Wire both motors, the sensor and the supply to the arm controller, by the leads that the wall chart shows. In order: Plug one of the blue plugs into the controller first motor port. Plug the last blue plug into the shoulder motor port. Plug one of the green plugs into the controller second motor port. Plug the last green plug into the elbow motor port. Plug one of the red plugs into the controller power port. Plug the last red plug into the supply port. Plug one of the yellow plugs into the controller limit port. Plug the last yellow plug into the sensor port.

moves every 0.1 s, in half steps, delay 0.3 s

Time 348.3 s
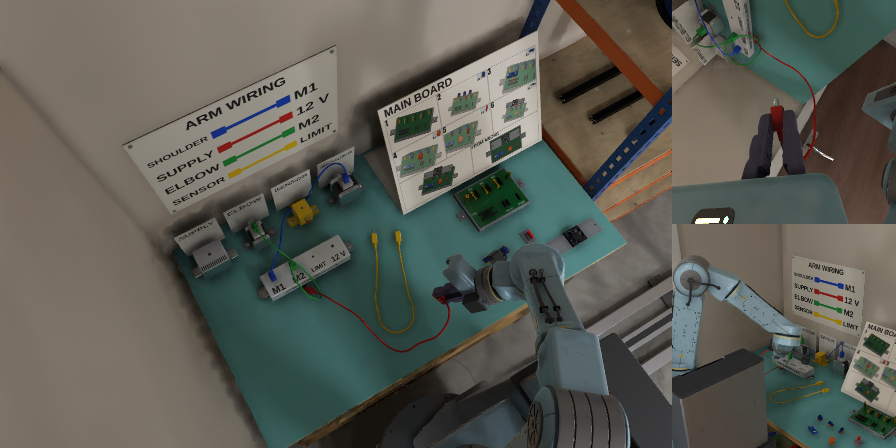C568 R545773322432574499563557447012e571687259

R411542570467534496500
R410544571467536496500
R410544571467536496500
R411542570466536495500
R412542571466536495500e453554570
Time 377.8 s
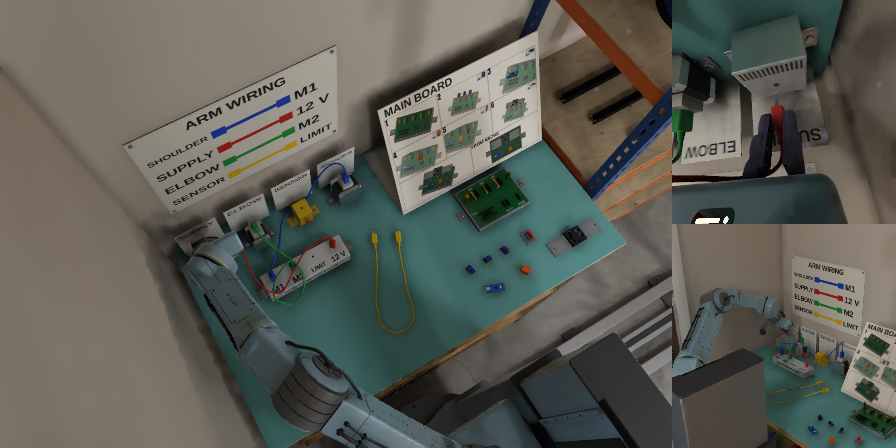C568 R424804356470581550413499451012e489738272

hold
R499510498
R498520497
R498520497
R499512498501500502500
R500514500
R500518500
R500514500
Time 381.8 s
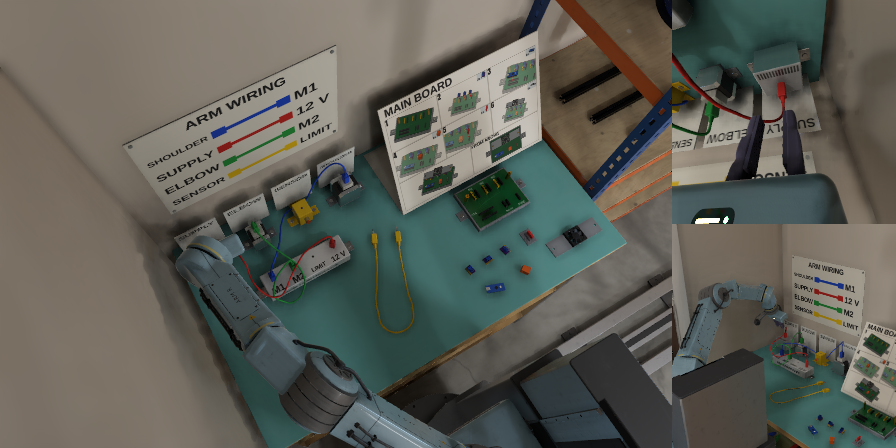C568 R429794348480592534412499452023e493731272

R568474489476570507500
R579488495486588515500
R583496499491598520500
R584498501492598521500
R582498504490594527500e542446473
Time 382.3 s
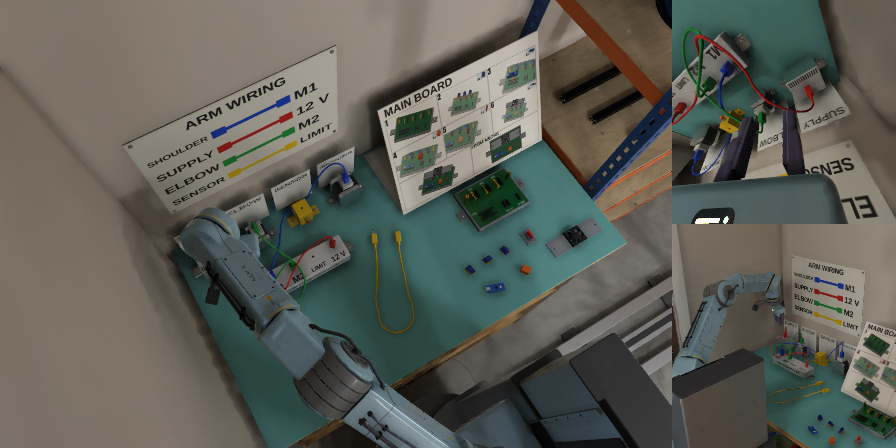C568 R444785344489598514401489501032e500724274

R577496507490590534500e549448477
R574492514489586544500e555450486
R569492517487584552500e564450494
R566490521485578556500
R567490523478576560500
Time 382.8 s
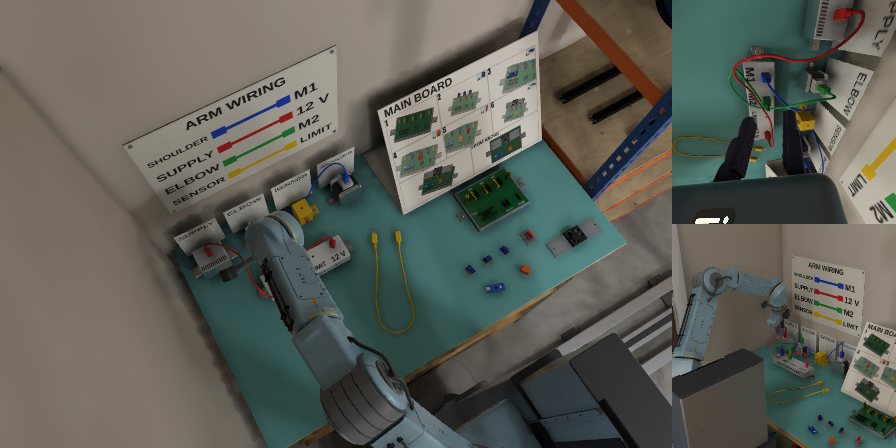C568 R464784345476595519438470573032e509711267

R566490521473568560500
R563492520469564561500
R563496520470558558500
R567502523469556556500
R575518527474556542500
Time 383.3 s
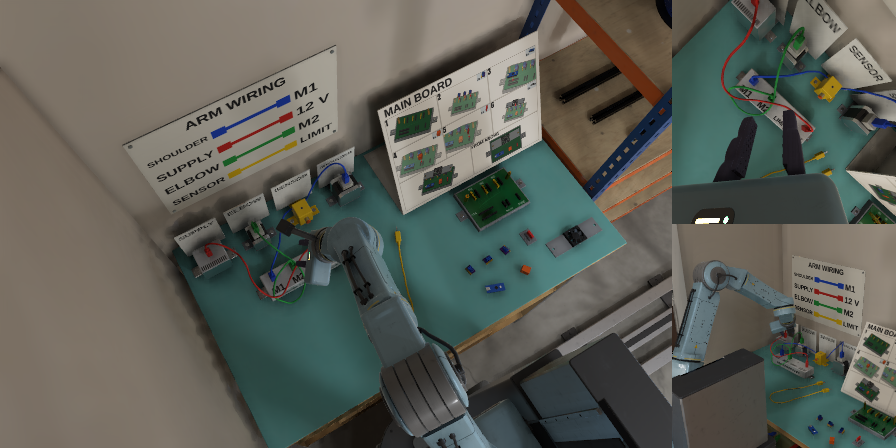C568 R484781351442575531526481595032e532699270

R579542530486554520500
R581562530496552500500
R587572532501554490500
R587576532504554488500
R584576531506552487500
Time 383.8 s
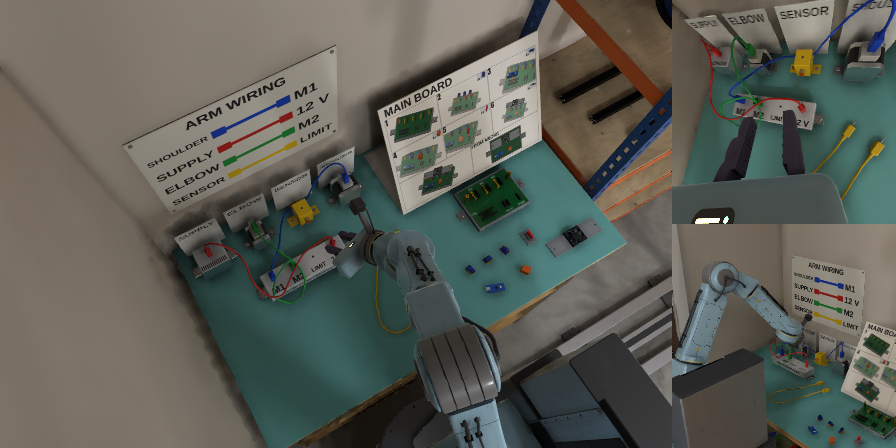C568 R503788358439563549569511572032e540698275

R575576527507546489500
R552570520507532491500
R532560511504520495500
R510540505
R501522502
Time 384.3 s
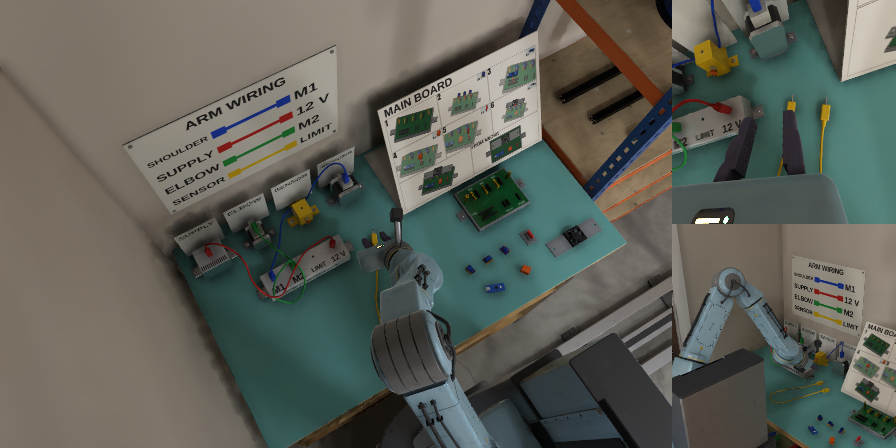C568 R526810366475565572595501532032e523711284

R498510501
hold
hold
hold
hold
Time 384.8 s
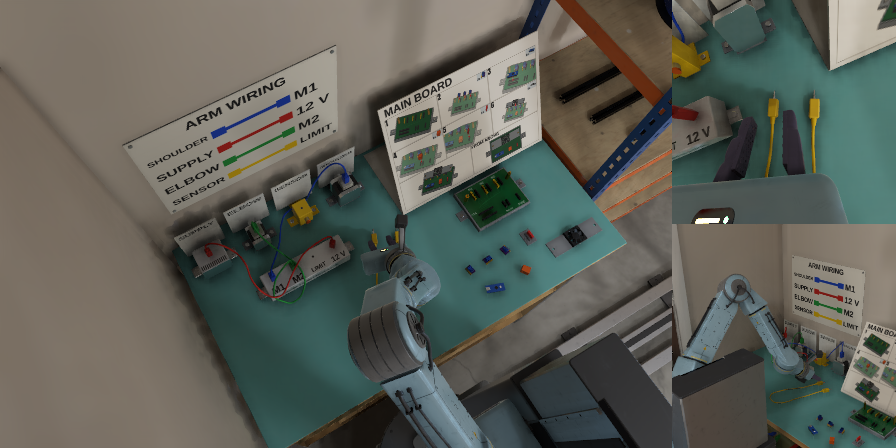C568 R527816367478564573596500529032e518717288

hold
R493516511
R486532520
R484540524
R487536522
R492528514
R497520507
R498510501
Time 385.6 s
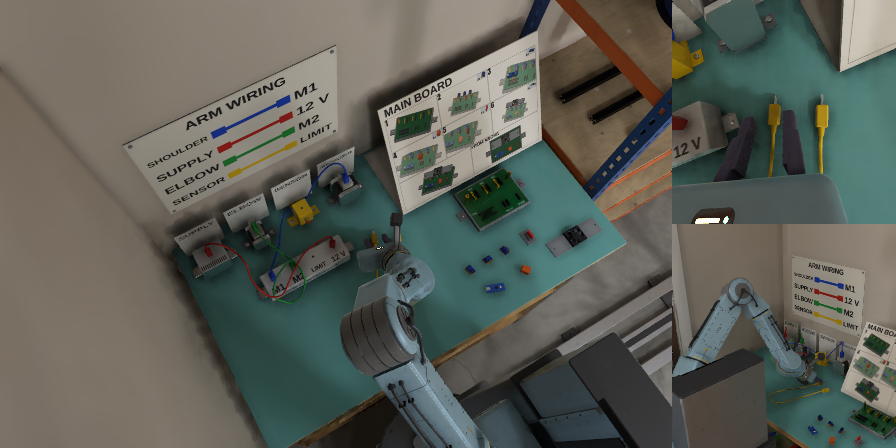C568 R525821370478564573596500529032e515722291

hold
hold
R498504501499500498468
hold
hold
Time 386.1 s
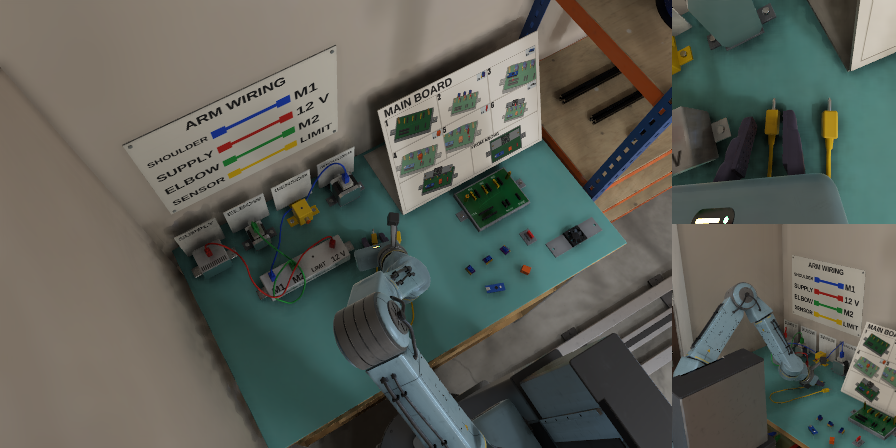C568 R524826372478564574596500529032e513727294

hold
hold
hold
hold
hold
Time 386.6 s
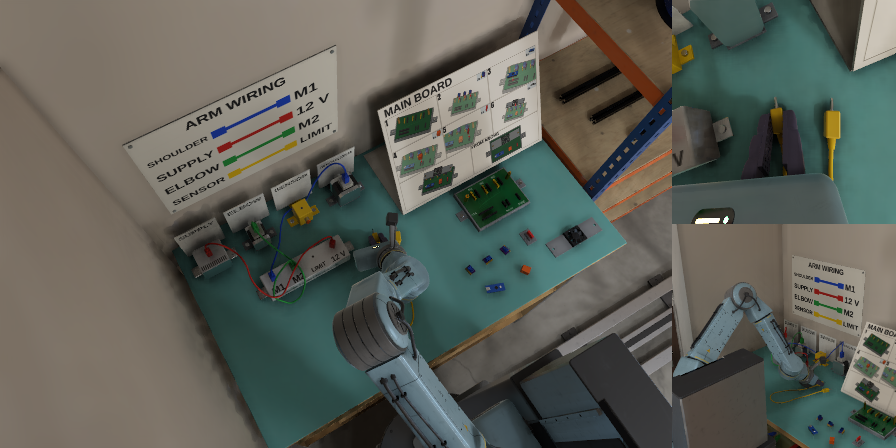C568 R523826372478564573596500529012e513727294

R503486501499504503500
R502466499498508508500
R495446491492516519500
R487438482486528532500
R481444469481540546500
R476452461477548558500
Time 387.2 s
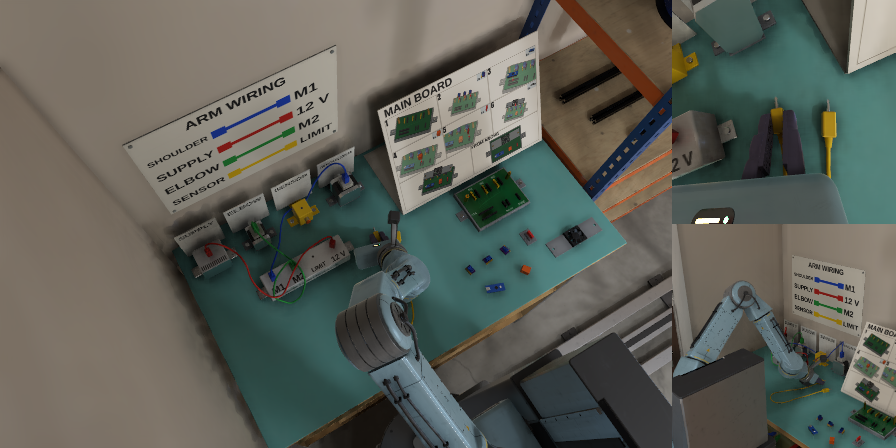C568 R524821372478564574597505524012e517720290

R474458457474554562500
R474464457472554561500
R471470456471556560500
R472478461471558560500
R468490463472558559500e533480489
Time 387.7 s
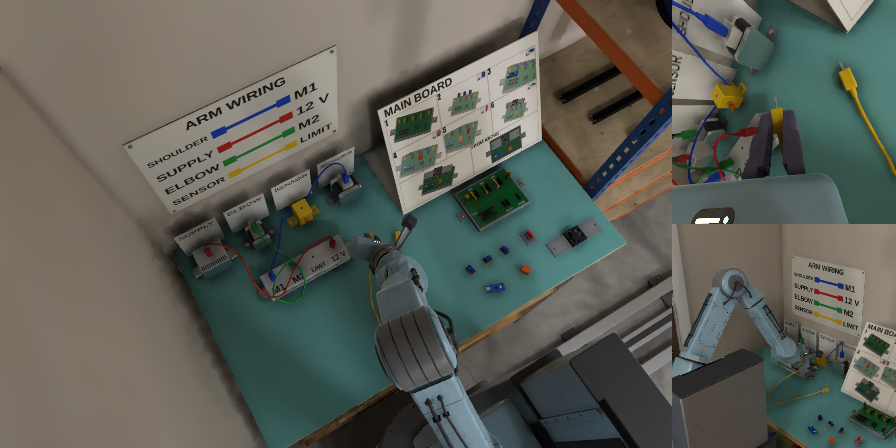C568 R518807362476567570583552479012e532704281

R468498463470558558500e527486495
R468502463470560558500e519490496
R467502464470562558500e514494496
R466502471469560556500e509496499
R462504476467558555500e507500503
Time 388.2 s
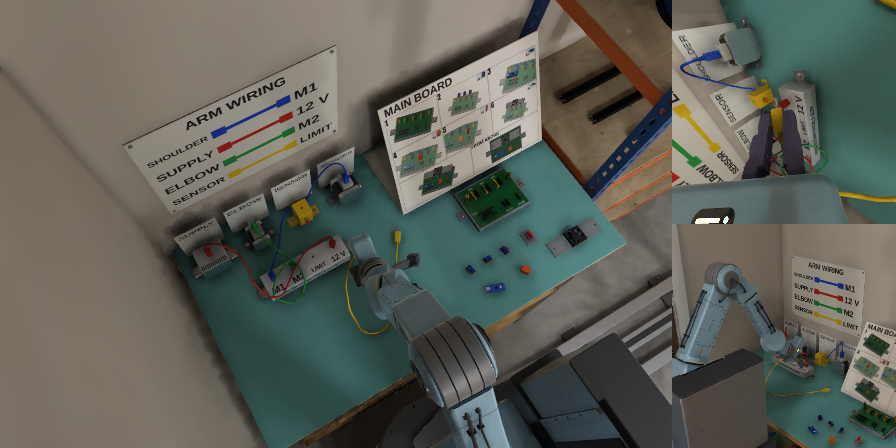C568 R510804351473571564519570431012e540699277

R457506484468560552500e501504509
R455508492469560549500
R454510497468558547500
R454510502471554545500
R457508514478542534500
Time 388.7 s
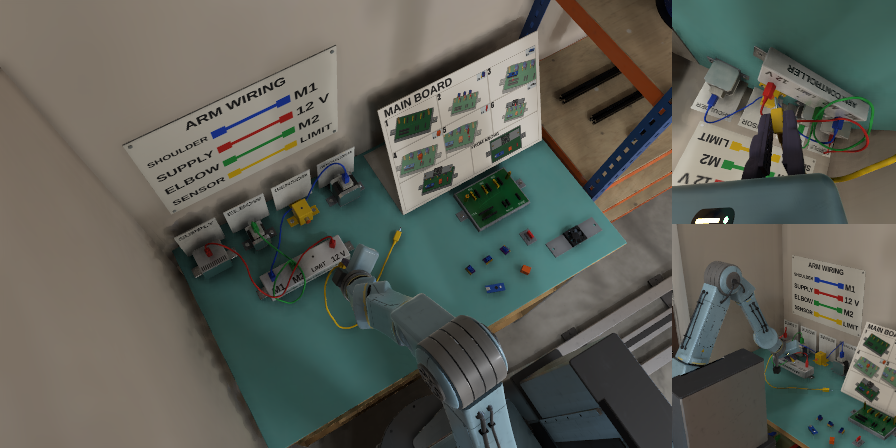C568 R499805345470575559445537425012e541699279

R461508528485528521500
R465506539492514510500
R473504544
R481502537
R485500525
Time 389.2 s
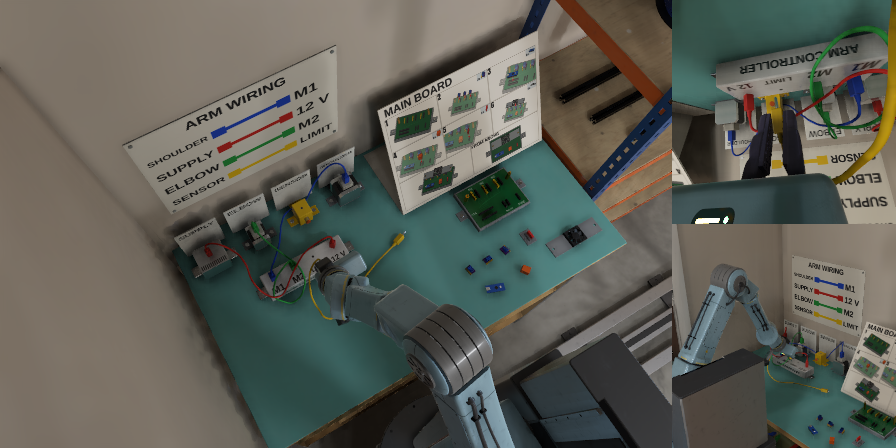C568 R487807349468577555413500450012e535704284

R493500511
hold
R500500500501500502500
hold
hold
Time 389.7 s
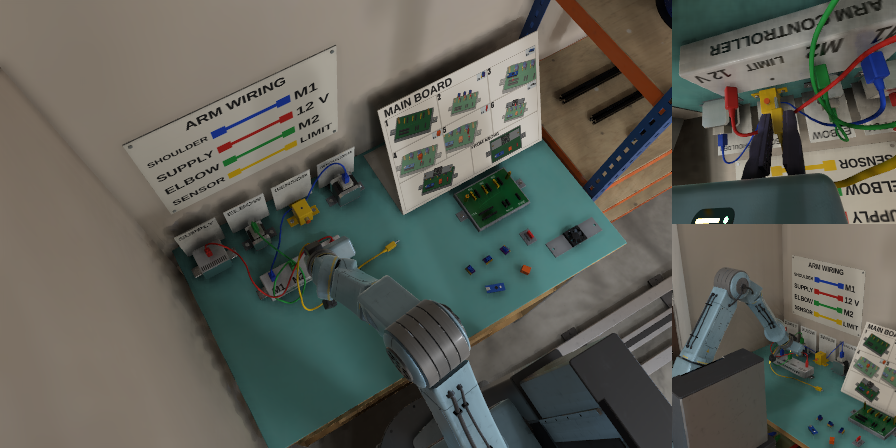C568 R483808356468577555413499451012e532707285

hold
hold
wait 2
R502516499
R503534501
R503536501
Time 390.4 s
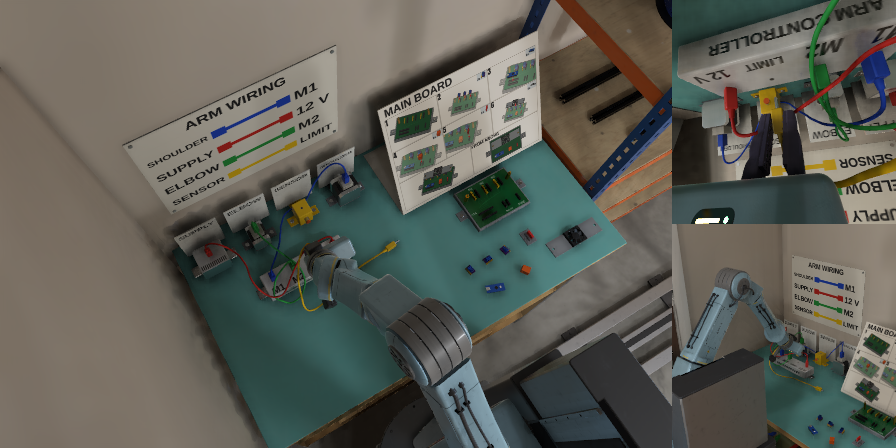C568 R483808356467576556413499451012e532707286

R502528499
R501514497
hold
R501506497
hold
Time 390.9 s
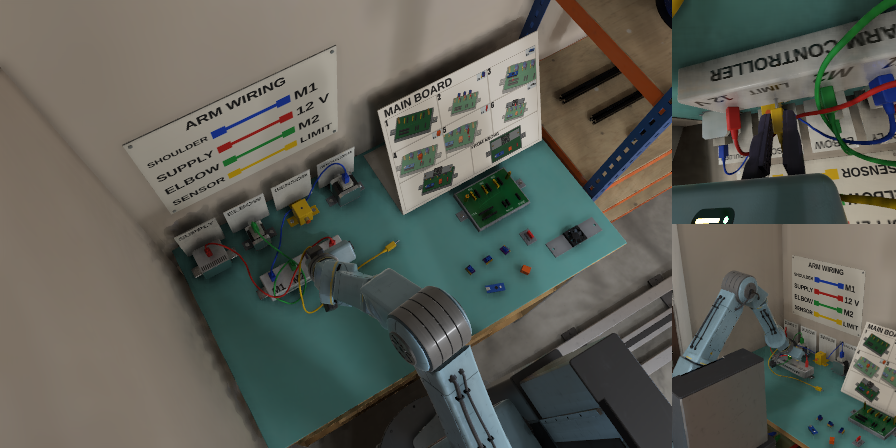C568 R483814356467576556413499451012e533711292

hold
R502512499
R502518499
R501520497
R501520497
R501520497
hold
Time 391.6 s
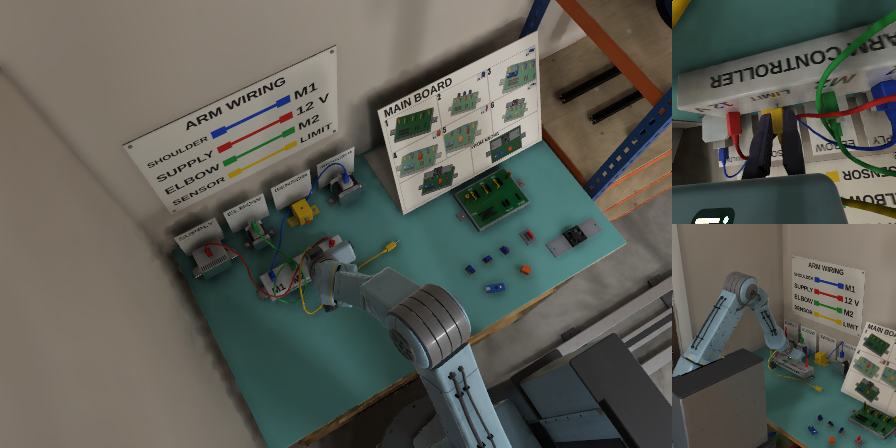C568 R483815356467576556413499451012e533711293

hold
R502504499
R502498499
R501496497
hold
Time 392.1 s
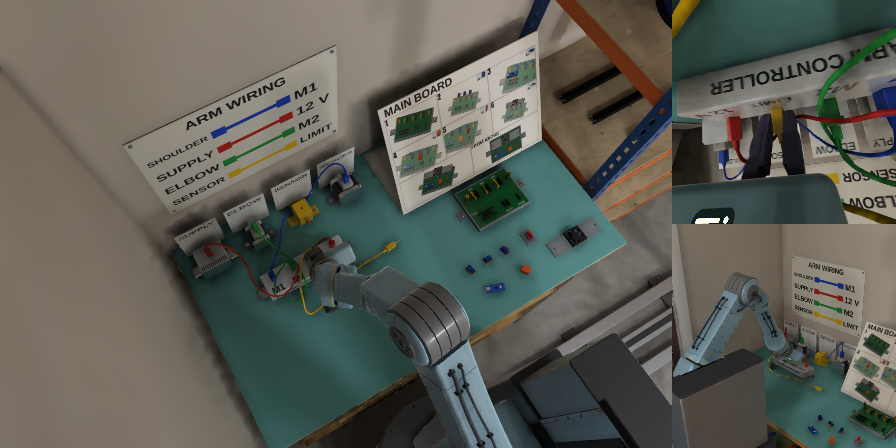C568 R483817356467576556413499451012e533712293

hold
R501496497500500500510
R498496497500500500511
hold
hold
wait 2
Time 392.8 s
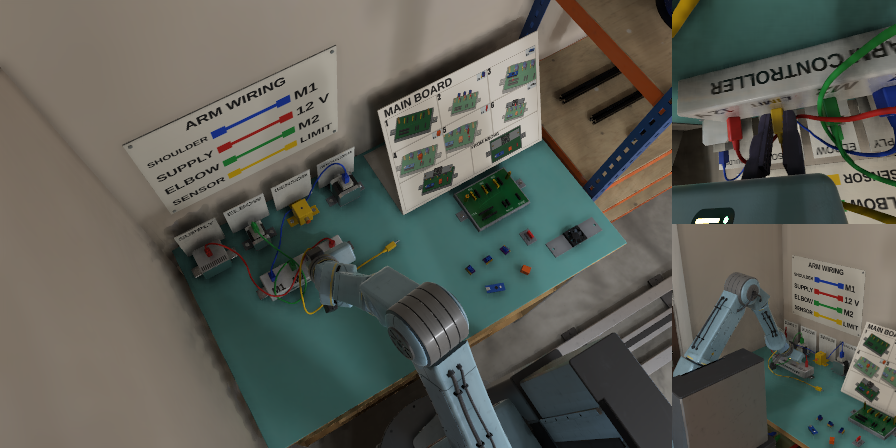C568 R483817356467576556413499451012e533712293

hold
R501498497
R507486491
R511472484500496496500
R520452472499484487500
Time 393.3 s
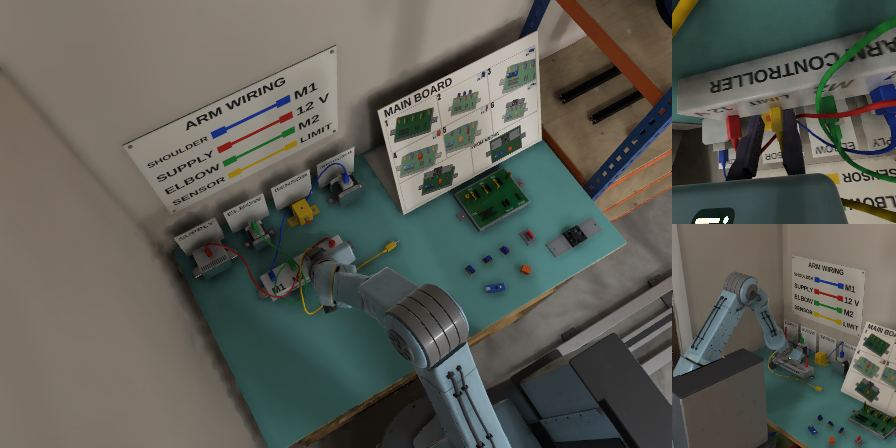C568 R483816356467576556413499451023e533712293

R529438464498468478500
R537434464499452468500
R541436471499438456503
R546448484501434448500
R553462503505436443500
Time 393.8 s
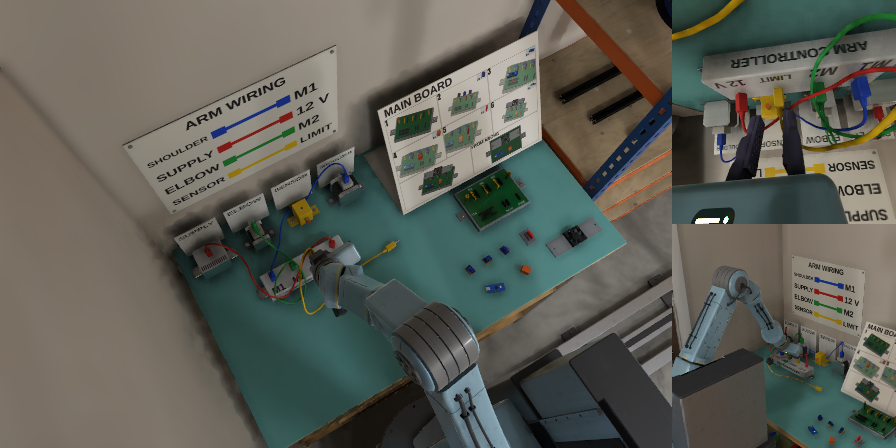C568 R489804349468581550423509437023e536701278

R558476523508440437500
R559488537510444431500
R562496542508444428500
R563502539503450428500e445528502
R562520533500458423500e423542504
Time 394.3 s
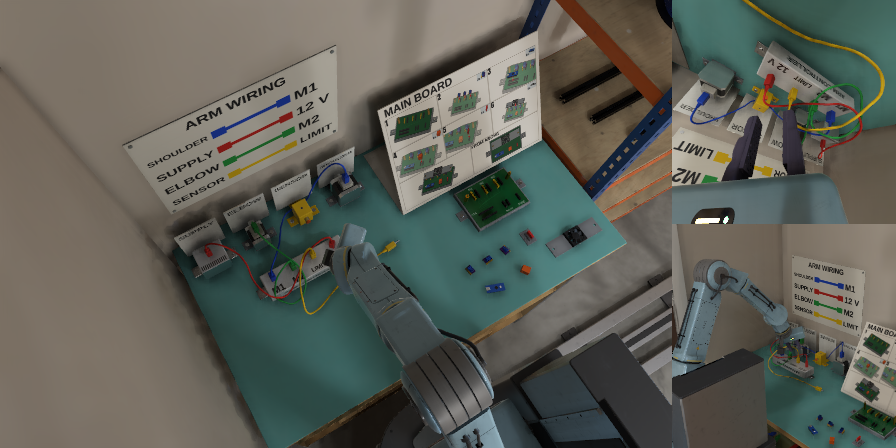C568 R503793349489591540484538409026e533698269

R558542526500466418500
R555558521498476419500
R554568516495482419500
R541570510496488435500
R527564507496492458500
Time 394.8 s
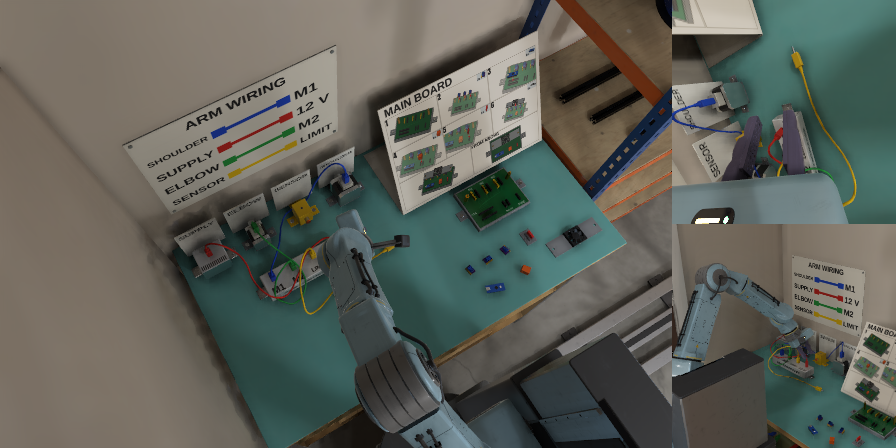C568 R519799357536582545546526415026e512711271

R515550502498496478500
R504534500
R499518498
hold
hold
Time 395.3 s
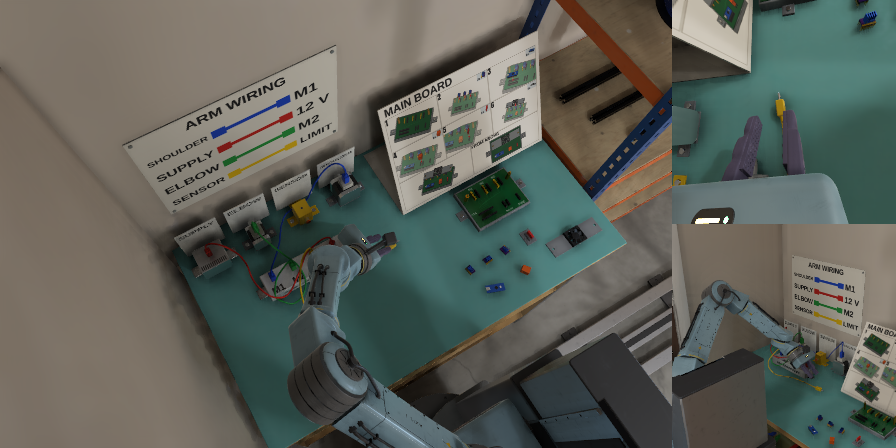C568 R527814360564562546559500419026e495730274

hold
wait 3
R508516509
R515532517
R519540519
R516536516
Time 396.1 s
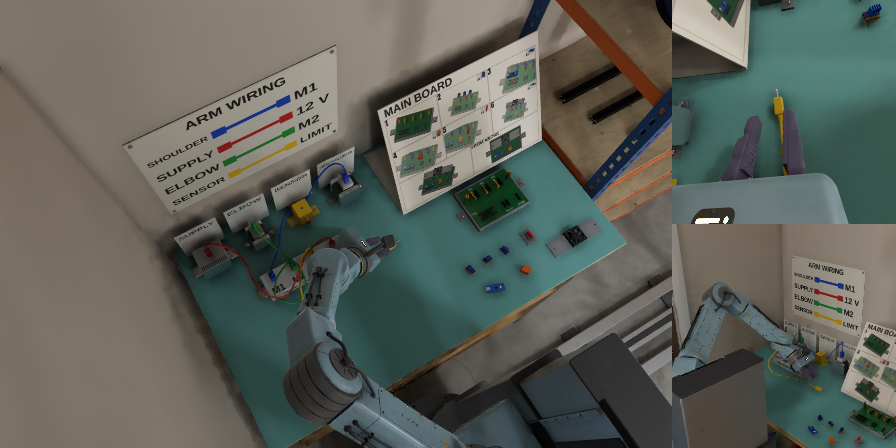C568 R527816360564561547559500419026e494732276

R511528510
R505520504
R503510501
hold
hold
